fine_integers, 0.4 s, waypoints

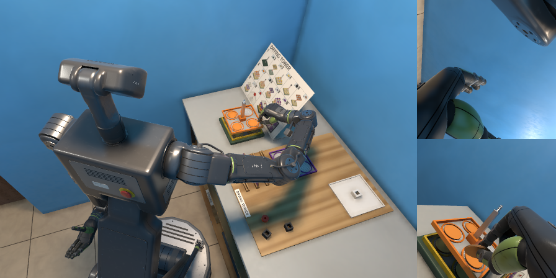R 529 -358 941, 17 48 -86, 36 79 50, 0, tips 16 40 124, 17 53 126, 7 45 63, -10 43 56, -22 42 50. L -144 284 701, -64 16 75, 77 15 62, 96, tips 15 12 123, 21 -106 124, 4 -106 125, -13 -107 122, -28 -104 102. Base. Camera -364 -386 1854, 61 19 -77, 29 -96 -1
52864,-35849,94144,6146,28998,7963,0,1566,3987,12373,1712,5286,12558,659,4521,6292,-1002,4324,5559,-2197,4169,5043,-14382,28353,70103,3756,-6928,-14073,9600,1508,1200,12308,2109,-10565,12424,398,-10619,12530,-1253,-10691,12154,-2813,-10438,10221,0,0,0

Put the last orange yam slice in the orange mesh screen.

60206,-31131,93531,8664,26251,9735,0,1735,5004,12003,1858,4193,12149,660,4445,6267,-1014,4347,5546,-2158,4170,5035,-14415,28376,70091,3746,-6924,-14072,9600,1507,1200,12308,2109,-10564,12424,398,-10618,12530,-1253,-10691,12154,-2813,-10437,10222,2,0,2
